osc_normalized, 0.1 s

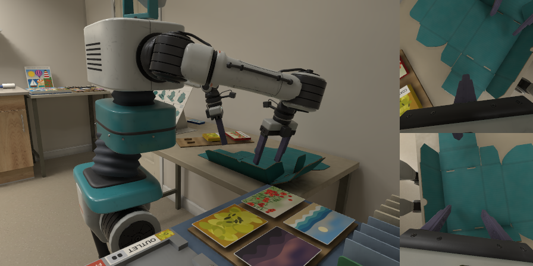R 516 -114 54, -5 25 -97, 99 -12 -8, 93. L 485 113 70, 21 -18 -96, -64 -77 0, 0. Base. Camera -242 -797 415, 53 81 -26, 84 -54 2

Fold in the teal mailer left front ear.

[-0.004, 0.001, -0.068, 0.004, -0.027, 0.104, -0.45, -0.092, 0.035, -0.005, 0.010, 0.006, 0.116, 1.00, 0.000, 0.000, 0.000]
